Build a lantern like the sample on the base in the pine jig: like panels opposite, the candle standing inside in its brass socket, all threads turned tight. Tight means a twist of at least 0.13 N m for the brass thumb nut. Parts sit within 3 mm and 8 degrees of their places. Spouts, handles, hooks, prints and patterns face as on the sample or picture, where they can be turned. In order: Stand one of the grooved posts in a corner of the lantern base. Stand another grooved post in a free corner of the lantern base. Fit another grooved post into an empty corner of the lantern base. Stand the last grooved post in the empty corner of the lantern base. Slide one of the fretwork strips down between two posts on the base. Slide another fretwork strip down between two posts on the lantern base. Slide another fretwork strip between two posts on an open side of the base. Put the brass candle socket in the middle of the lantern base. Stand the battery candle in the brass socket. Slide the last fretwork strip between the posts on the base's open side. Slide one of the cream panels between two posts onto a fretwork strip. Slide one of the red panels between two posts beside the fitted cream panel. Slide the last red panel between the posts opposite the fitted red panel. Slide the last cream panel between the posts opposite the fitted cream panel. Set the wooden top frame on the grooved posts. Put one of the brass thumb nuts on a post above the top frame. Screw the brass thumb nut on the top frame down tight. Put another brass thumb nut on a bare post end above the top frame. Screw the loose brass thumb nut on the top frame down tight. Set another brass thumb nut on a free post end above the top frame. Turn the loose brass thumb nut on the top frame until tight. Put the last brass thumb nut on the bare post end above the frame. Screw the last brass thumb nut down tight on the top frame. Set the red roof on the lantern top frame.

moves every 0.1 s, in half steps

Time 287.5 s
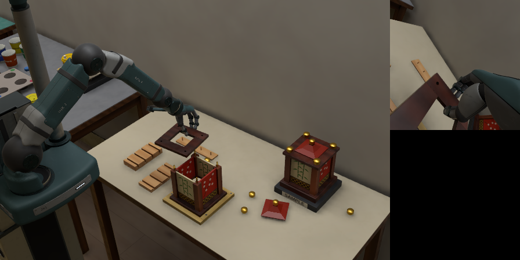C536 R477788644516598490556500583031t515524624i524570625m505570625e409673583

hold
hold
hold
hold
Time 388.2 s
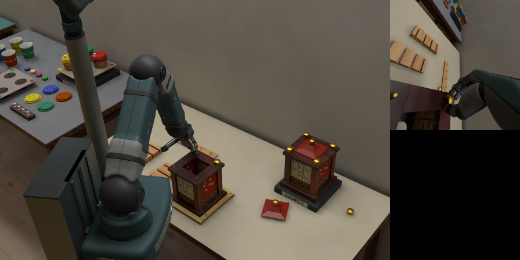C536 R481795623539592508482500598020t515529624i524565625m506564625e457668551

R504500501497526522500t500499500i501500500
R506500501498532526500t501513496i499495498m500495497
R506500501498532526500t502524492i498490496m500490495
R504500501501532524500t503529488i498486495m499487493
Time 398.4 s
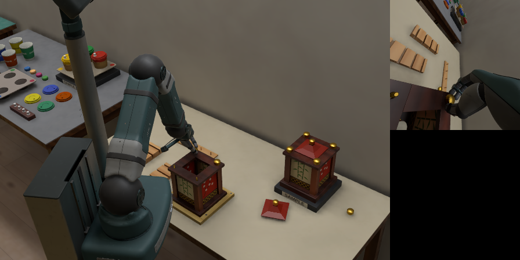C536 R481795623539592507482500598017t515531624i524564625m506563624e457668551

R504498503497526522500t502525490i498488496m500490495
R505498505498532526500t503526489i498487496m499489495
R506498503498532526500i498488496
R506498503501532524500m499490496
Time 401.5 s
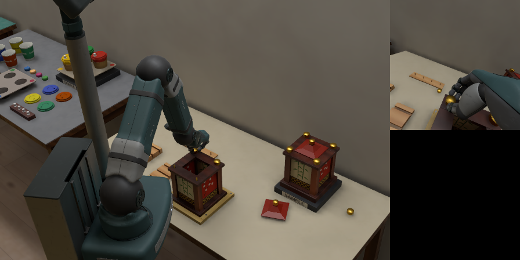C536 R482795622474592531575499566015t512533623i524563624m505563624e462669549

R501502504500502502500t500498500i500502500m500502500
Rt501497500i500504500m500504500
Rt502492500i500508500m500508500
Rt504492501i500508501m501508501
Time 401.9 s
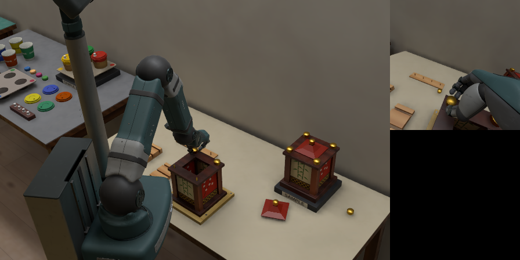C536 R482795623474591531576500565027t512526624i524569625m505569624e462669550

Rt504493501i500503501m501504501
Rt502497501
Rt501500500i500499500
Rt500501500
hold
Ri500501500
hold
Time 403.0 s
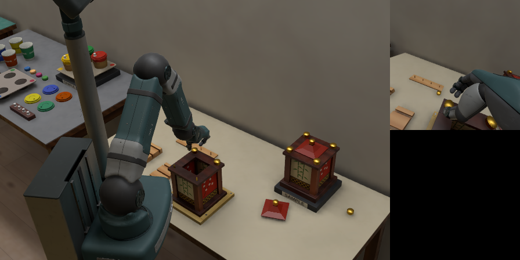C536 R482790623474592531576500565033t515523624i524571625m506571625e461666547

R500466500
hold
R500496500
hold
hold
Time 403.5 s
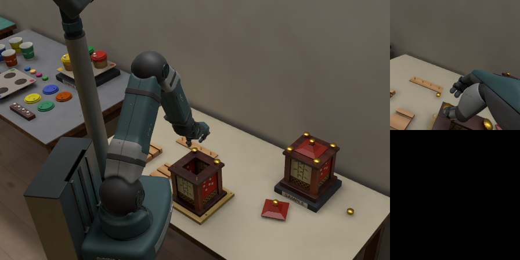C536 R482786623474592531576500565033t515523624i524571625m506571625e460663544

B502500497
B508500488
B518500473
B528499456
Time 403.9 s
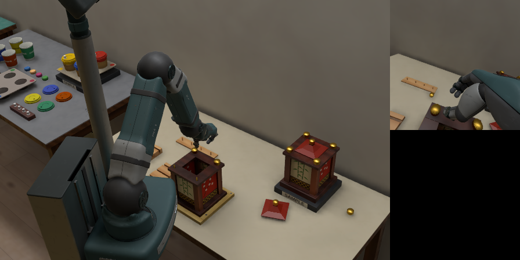C536 R493786619476592532579499561033t515523624i524571625m506571625e466663542

R507500497 B537498443
B544497434
B547497430
R500498498 B548497428
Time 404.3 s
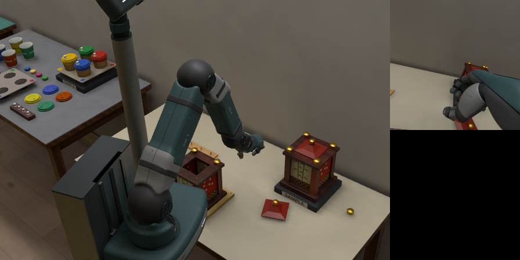C536 R536786597482592536590500545033t515523624i524571625m506571625e491663529

B546497432
R498498500500500500500 B542498438
B534498449
B525499461
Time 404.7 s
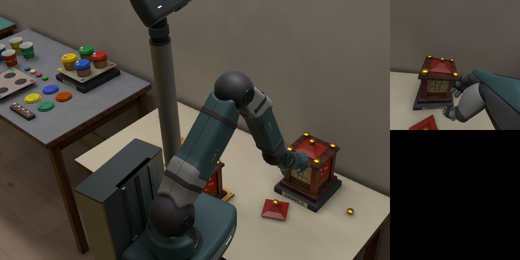C536 R568786572489592539596500528033t515523624i524571625m506571625e514663511

R496500501 B515499477
hold
R496500501
hold
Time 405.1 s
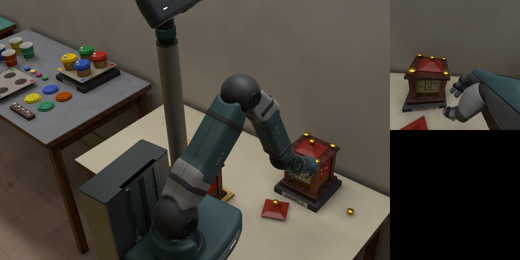C536 R572786568490592539597500526033t515523624i524571625m506571625e518663507

hold
hold
hold
hold
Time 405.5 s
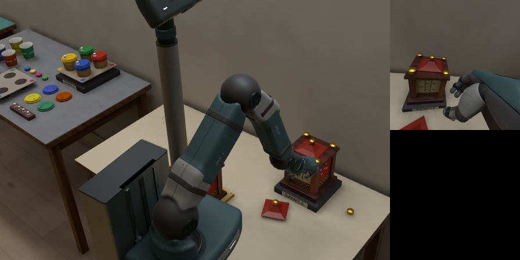C536 R572786568490592539597500526033t515523624i524571625m506571625e518663507

R516512502496498497500t500499500i500501500m500502500
R536528505493494495500
R557546508487490494500i500501500m500501500
R569556510483488491500t500499500
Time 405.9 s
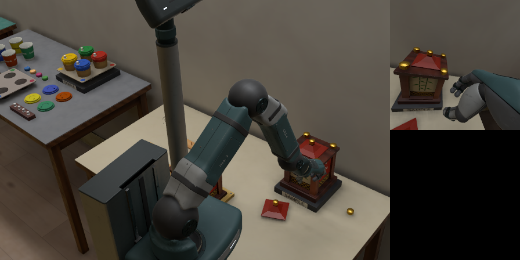C536 R581793569491594532595499531035t515522624i524572625m506573625e523668509

R577558511483486491500
R577560509483486491500
R577560509485486492500
R579560510485486492500
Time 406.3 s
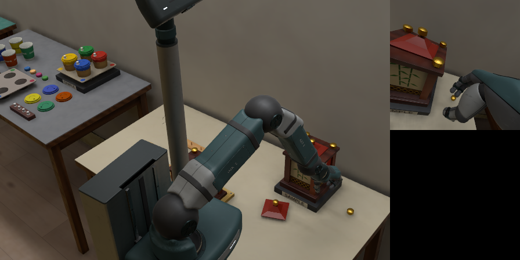C536 R597806571494598519591498541036t515521624i524572625m506572625e533683513

R579560510483484491500
R577560509483484491500
R577560509485484492500
R575560511485484492500
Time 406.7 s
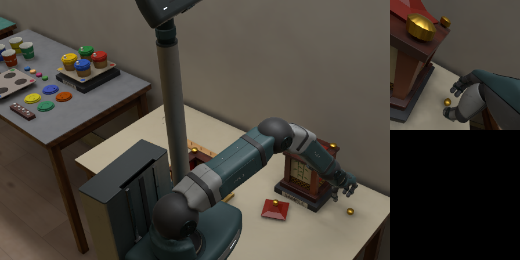C536 R611818573497600507586499551036t515521624i524572625m506572625e541702515

R562558507487486492500
R546552505491490495500
R526540502497494495500
R510526501
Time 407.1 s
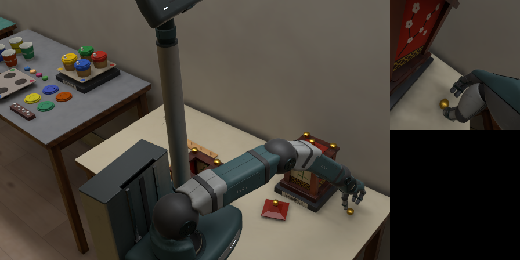C536 R622829574499600500582501557036t515521624i524572625m506572625e544720514

R502514500
R500504500500500500500
hold
hold
hold
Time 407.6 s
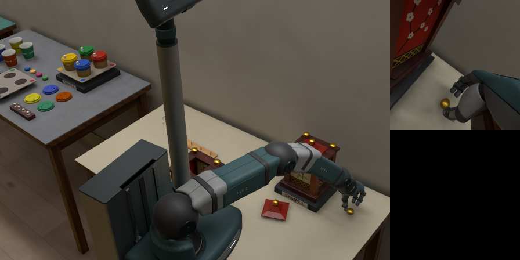C536 R622830574500600500582500558036t515521624i524572625m506572625e544722514

R500510500
R500522500
R500530498
R500528498
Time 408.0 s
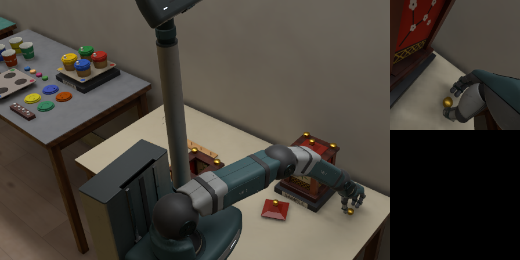C536 R622834574500600500582500558036t515521624i524572625m506572625e544726514

R498522500
R500514500
R500508500
hold
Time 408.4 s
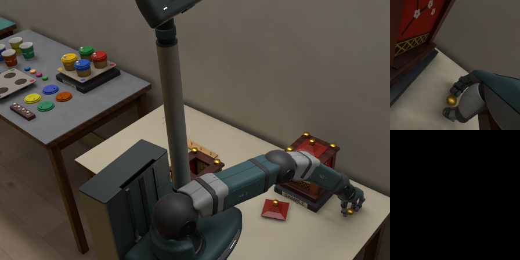C536 R622838574500600500582500558036t515521624i524572625m506572625e544730514

hold
Rt500506500i500494500m500494500
Rt500512500i500488500m500488500
Rt500509500i500491500m500491500
Rt500505499i500498499m500498499
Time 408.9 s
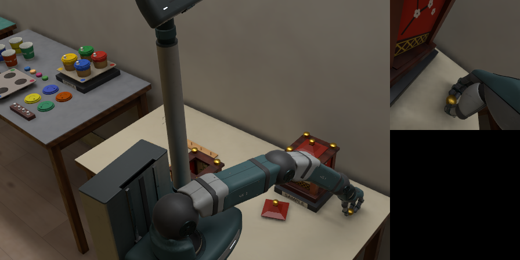C536 R622838574500600500582500558019t515529625i524563626m506564626e544730514

Rt501505498i500499499m500499498
Rt501506498i499498499m500497498
Rt500505499m500496499
Ri499497500
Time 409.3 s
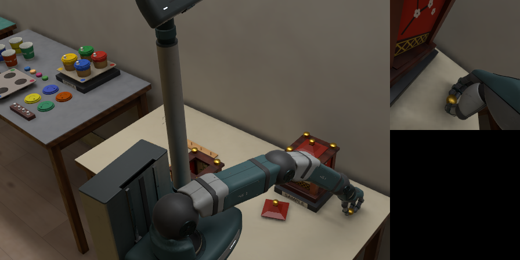C536 R622838574500600500582500558019t515530624i524564625m506564625e544730514

Rm500497500
hold
hold
R498474500
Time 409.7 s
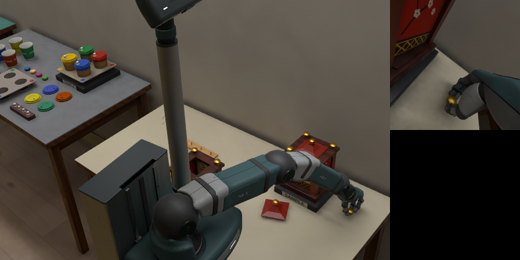C536 R622838574500600500582500558019t515530624i523564626m507564626e544730514

R498446500
R496416497
R493400493
R484392488
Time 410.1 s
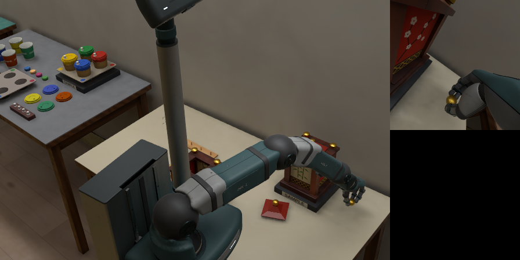C536 R621822573500600500582500558019t515530624i523564626m507564626e544714514

R473394480
R460400470
R449410462
R440424455
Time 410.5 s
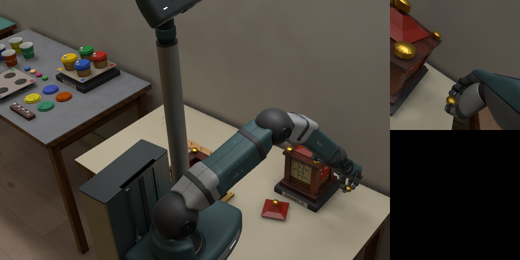C536 R613801568501600500582499558019t515530624i523564626m507564626e539689510

R436436452
R447454460
R464472472
R482488485
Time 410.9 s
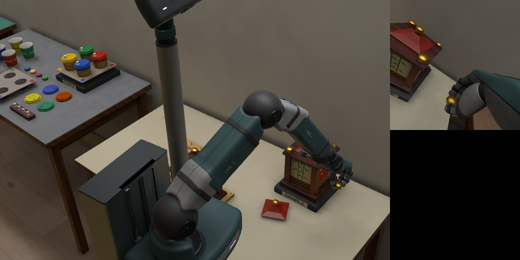C536 R603791560501600500582499558019t515530624i523564626m507564626e532674505

hold
hold
hold
B498500500
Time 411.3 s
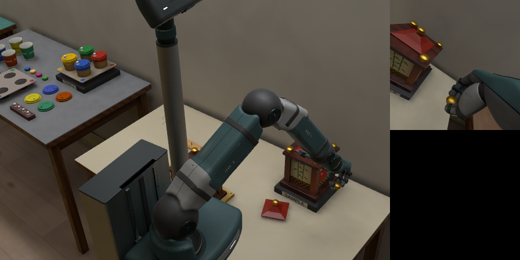C536 R602791559500600500582500558019t515530624i523564626m507564626e531673505

B493500500
B486500499
B478500496
B470500493
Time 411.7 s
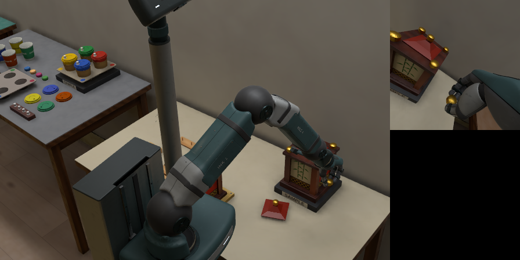C536 R595791565500600500581500559019t515530624i523564626m507564626e526673509

B463501491
B457501491
B451501492
B445502493
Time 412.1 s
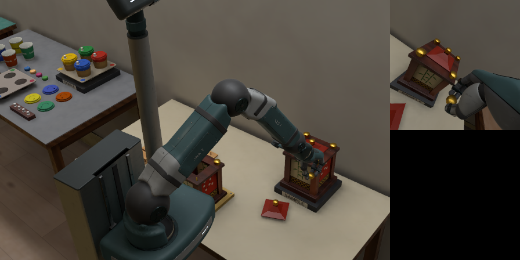C536 R580791575500600500581500558019t515530624i523564626m507564626e512673519

B440502492
B436502495
B433502497
B430502498
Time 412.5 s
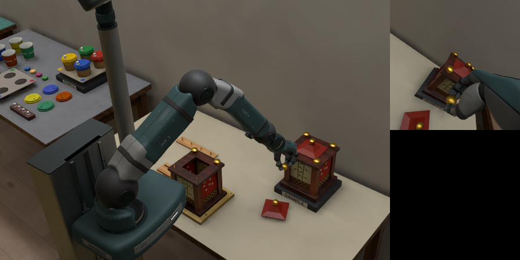C536 R559791589500600500582500557019t515530624i523564626m507564626e491673534

B428502499
B426501500
B426501501
B427501501
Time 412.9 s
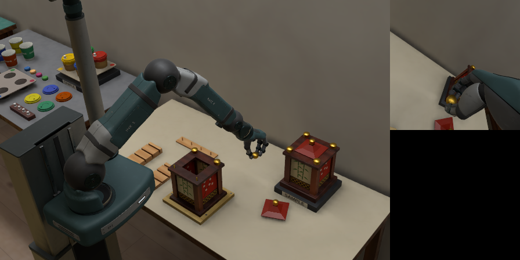C536 R535791608500600500582500557019t515530624i523564626m507564626e467673552

B428501500
B430501501
B433501501
B437501501
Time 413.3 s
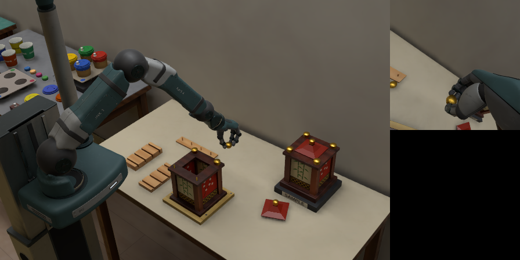C536 R512791625500600500583500556019t515530624i523564626m507564626e443673570

B441501501
B446501501
B452501501
B458501502
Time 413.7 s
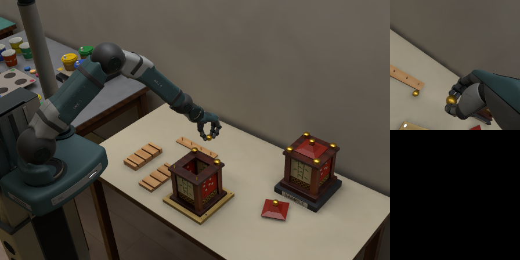C536 R494791637500600500583500556019t515530624i523564626m507564626e424673584

B464500502
B471500502
B479500501
B487500500
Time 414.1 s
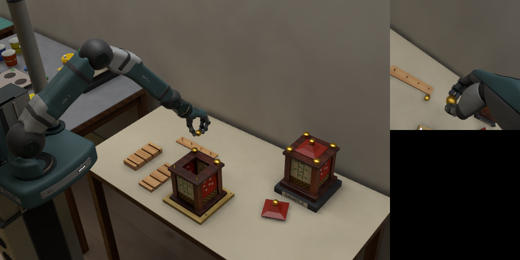C536 R485791645500600500583500556019t515530624i523564626m507564626e414673592

B494500500
hold
hold
hold
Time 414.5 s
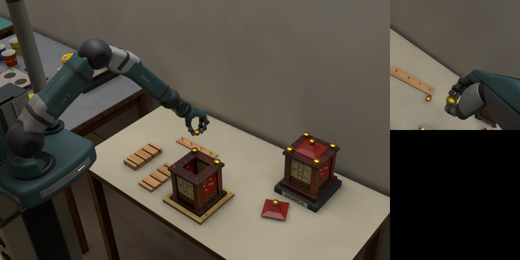C536 R484791646500600500583500556019t515530624i523564626m507564626e413673593

hold
hold
hold
hold
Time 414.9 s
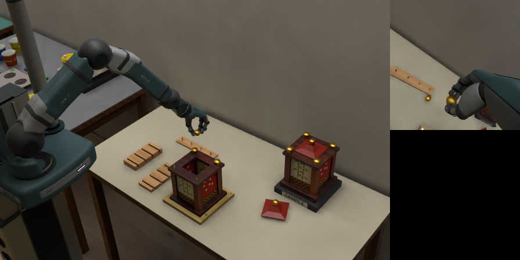C536 R484791645500600500583500556019t515530624i523564626m507564626e413673592

hold
R507498477500504500500
R515496450500510500500
R521494422500514500500
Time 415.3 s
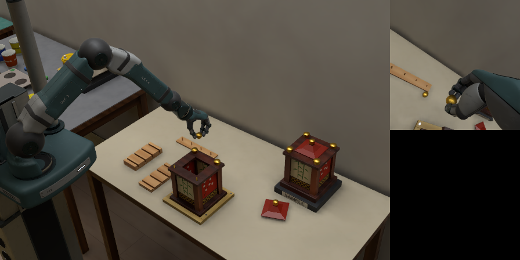C536 R486790638500600500585500552019t515530624i523564626m507564626e414672590

R524492404500518500500
R521492396500520500500
R514492391500520500500
R506492390500520500500
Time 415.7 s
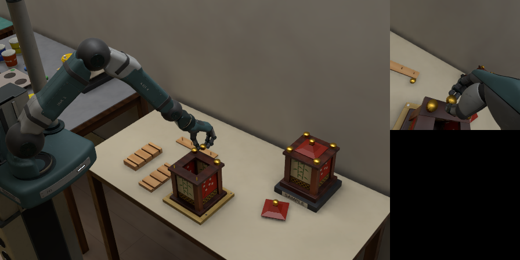C536 R490789620500600500591500541019t515530624i523564626m507564626e415668581

R498492389500520500500
R490492389500520500500
R483492392500520500500
R478494404500518500500
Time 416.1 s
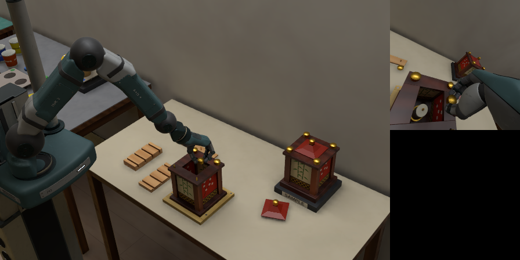C536 R487787595500600501597499526019t515530624i523564626m507564626e413662571

R478498416498514500500
R483508439498510502500
R490520460500506502500
R495522481500504500500
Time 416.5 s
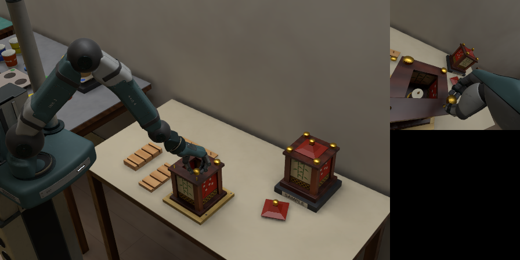C536 R484790584500600501598500519019t515530624i523564626m507564626e412661566

R499516492
R500508498
hold
R500500500
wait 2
R498502498
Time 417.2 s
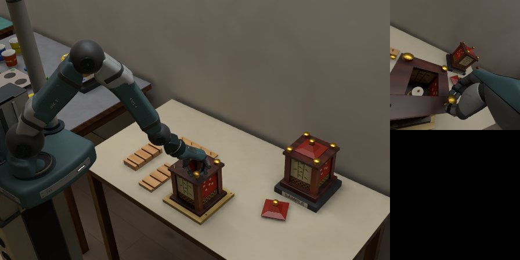C536 R484791584500600501598500519019t515530624i523564626m507564626e414662565

R496504497498498500500
R496506497
R498506500
R500510500
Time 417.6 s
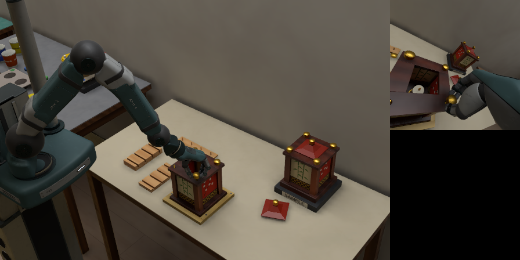C536 R483793583500600500598500520019t515530624i523564626m507564626e414662565

R500514500
R500514500
R500510500
hold
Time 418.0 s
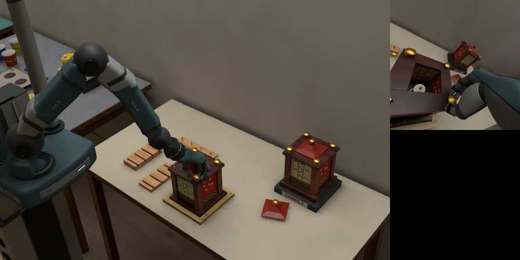C536 R483795583500600500598500520018t515530624i523564626m507564626e416664566

R498502498
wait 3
Rt500502500i500499500m500498500
Rt500499500i500499500m500499500
Rt500498500i500502500m500502500
Rt500496500i500504500m500504500
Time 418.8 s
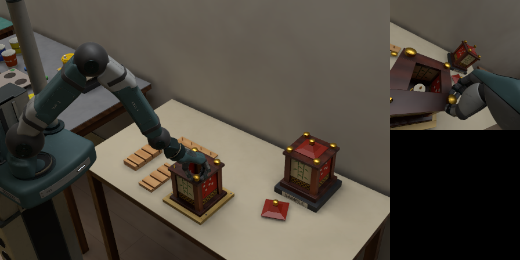C536 R483795583500600500598500520021t515529624i524565626m507565626e416664566

R500502500t500491500i500510500m500510500
Rt500493500
Ri500505499m500505499
Rm500501499
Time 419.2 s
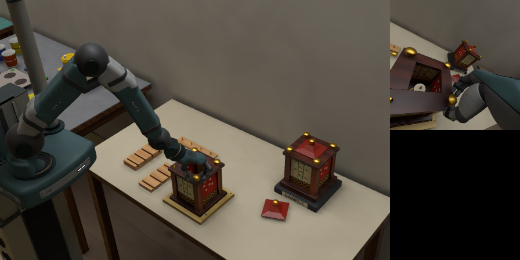C536 R483796583500600500598500520037t515521624i524574625m507574625e416665566

Rt500499500i500499500m500499500
hold
R507496509
R517492525500496500500
R526490530500494500500
